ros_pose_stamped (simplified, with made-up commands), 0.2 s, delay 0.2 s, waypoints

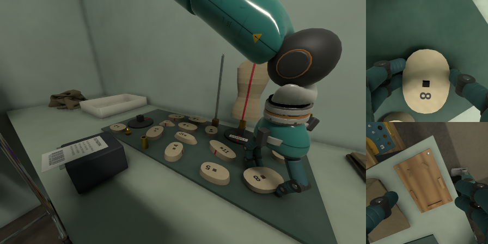R 364 -399 1091, 0 0 -100, -100 8 0, 72, tips 0 -46 146, 12 44 146, -12 44 146. L 442 113 831, 15 -3 -99, -43 -90 -4, 51, tips 0 34 145, 12 -33 146, -12 -35 147. Base. Head 52 24. Camera 165 72 1053, 57 72 -40, 78 -62 0
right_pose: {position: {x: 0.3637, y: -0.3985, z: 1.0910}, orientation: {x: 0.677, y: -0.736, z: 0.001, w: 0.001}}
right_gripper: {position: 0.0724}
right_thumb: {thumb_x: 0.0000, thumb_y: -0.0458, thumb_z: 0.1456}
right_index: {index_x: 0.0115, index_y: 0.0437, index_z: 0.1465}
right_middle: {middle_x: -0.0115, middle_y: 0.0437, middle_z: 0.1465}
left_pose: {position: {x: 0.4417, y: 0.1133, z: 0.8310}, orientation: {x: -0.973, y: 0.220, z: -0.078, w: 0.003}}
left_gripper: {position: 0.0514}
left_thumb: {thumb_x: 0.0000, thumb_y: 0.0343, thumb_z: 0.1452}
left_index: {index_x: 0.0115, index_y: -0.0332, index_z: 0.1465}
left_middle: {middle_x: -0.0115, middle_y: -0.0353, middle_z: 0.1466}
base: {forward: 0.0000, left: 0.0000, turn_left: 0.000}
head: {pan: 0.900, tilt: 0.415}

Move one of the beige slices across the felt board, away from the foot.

right_pose: {position: {x: 0.3635, y: -0.3985, z: 1.0913}, orientation: {x: 0.676, y: -0.737, z: 0.001, w: -0.001}}
right_gripper: {position: 0.0734}
right_index: {index_x: 0.0115, index_y: 0.0446, index_z: 0.1465}
right_middle: {middle_x: -0.0115, middle_y: 0.0446, middle_z: 0.1465}
left_pose: {position: {x: 0.4414, y: 0.1135, z: 0.8270}, orientation: {x: -0.973, y: 0.219, z: -0.077, w: 0.004}}
left_gripper: {position: 0.0370}
left_thumb: {thumb_x: 0.0000, thumb_y: 0.0353, thumb_z: 0.1452}
left_index: {index_x: 0.0115, index_y: -0.0322, index_z: 0.1465}
left_middle: {middle_x: -0.0115, middle_y: -0.0343, middle_z: 0.1466}
base: {forward: 0.0003, left: -0.0004, turn_left: 0.000}
